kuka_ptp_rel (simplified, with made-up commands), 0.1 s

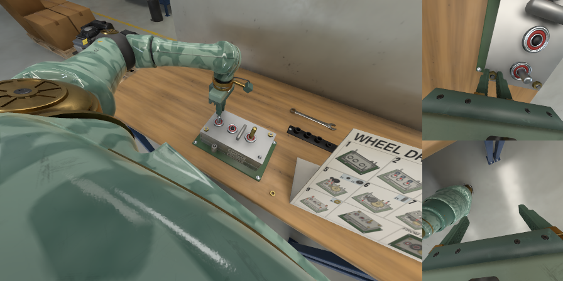R joints 170 38 108 132 29 10 -110, 120 -527 129, 0 -1 -100, 1 -100 1, 110. L joints 75 56 -80 110 110 -105 7, 433 267 102, -1 0 -100, -99 -17 1, 16. Torso joints 370. Base. Head 40 60. Camera 105 42 539, 38 32 -87, 64 -77 0

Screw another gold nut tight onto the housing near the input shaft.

R: PTP_REL {A1 -0.05, A2 -0.01, A3 0.05, A4 -0.01, A5 0.01, A6 0.01, A7 0.03}
L: PTP_REL {A1 -0.92, A2 -0.15, A3 1.19, A4 -0.17, A5 0.11, A6 -0.77, A7 -12.49}
L: GRIP(0.0)
